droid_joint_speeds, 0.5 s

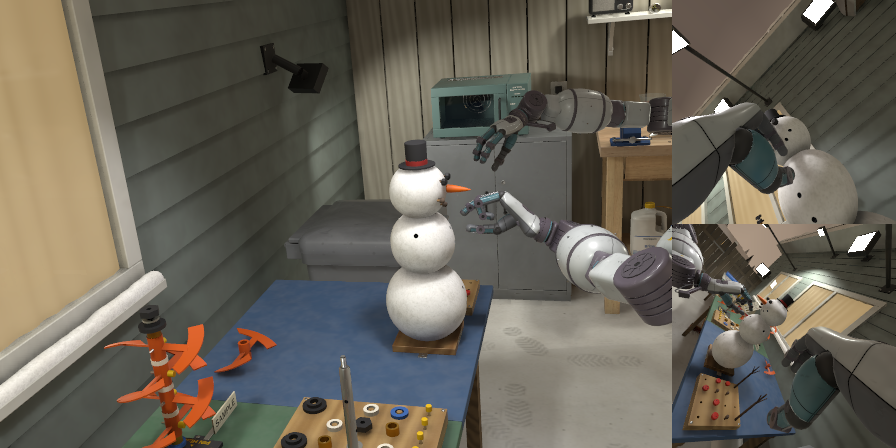R joints 51 67 -30 100 116 -45 -63, 718 -344 356, 46 32 -83, 33 80 49, 78, tips 21 9 153, 30 107 154, 6 107 154. L joints 65 42 -83 116 -59 -82 92, 724 99 317, 96 16 -24, -25 8 -96, 10, tips 21 -36 153, 23 -80 155, 9 -54 93. Torso joints 535. Base. Camera 484 1828 914, 31 -90 -32, -95 -30 -10

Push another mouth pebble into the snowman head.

[0.00, 0.00, 0.00, -0.01, 0.00, 0.00, 0.00, 0.34, 0.000, 0.000, 0.000, 0.000, 0.000, 0.000, 0.000, 0.000, 0.000, 0.09, -0.19, -0.02, 0.02, 0.75, 0.14, -0.46, 0.91, 0.000, 0.000, 0.000, 0.000, 0.000, 0.000, 0.000, 0.000, 0.000, 0.001, 0.000, 0.000, 0.000]
